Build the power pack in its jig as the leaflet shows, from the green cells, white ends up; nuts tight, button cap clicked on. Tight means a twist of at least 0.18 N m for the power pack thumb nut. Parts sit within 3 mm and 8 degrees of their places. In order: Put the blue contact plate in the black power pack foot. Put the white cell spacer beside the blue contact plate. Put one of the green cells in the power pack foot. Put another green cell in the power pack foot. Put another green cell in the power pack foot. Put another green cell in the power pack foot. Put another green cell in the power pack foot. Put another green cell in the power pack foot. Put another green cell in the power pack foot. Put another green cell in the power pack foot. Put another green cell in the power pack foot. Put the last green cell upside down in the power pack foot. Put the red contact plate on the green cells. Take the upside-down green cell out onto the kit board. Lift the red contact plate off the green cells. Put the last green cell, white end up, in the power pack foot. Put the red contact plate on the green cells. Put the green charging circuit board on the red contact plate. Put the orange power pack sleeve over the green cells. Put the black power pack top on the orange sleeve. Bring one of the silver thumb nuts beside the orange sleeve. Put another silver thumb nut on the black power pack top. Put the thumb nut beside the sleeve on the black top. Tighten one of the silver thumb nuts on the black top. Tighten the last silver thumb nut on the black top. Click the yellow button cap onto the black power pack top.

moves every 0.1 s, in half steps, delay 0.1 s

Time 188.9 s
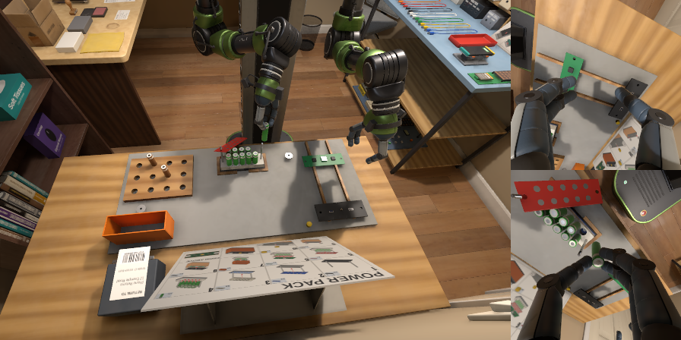C557 R507632377502599487549510586009t500487645i512513646m488514647e461608457 L582635356499600500541500409055t500537645i512464646m488465647e576608454

R462568485
R490568484
R501554482
R501532484
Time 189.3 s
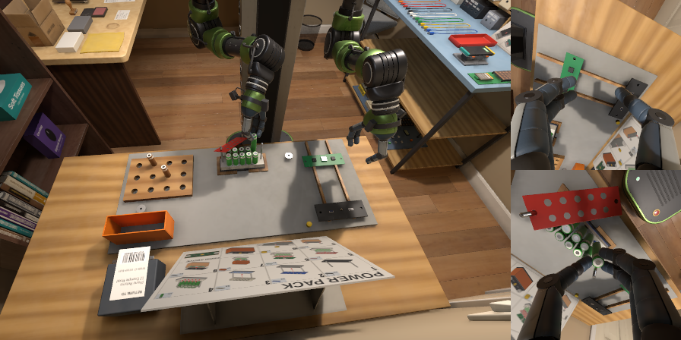C557 R501642373502598482550515585009t500487645i512513646m488514647e456607465 L582635356500600500541500409055t500537645i512464646m488465647e576608454

R500516492i500499499m500494498
R500506500499500499500t500503499i500499500m500495499
R500502503
Ri500499500
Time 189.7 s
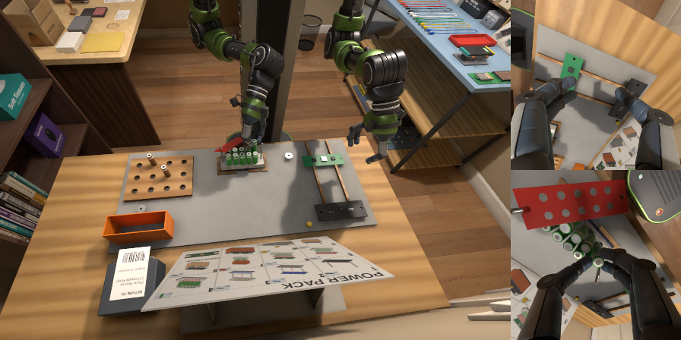C557 R501645371502598481550515585010t500487645i512513646m488514647e457607465 L582635356500600500541500409055t500537645i512464646m488465647e576608454

hold
hold
R500500500501498496500
R500502497504498493500
hold
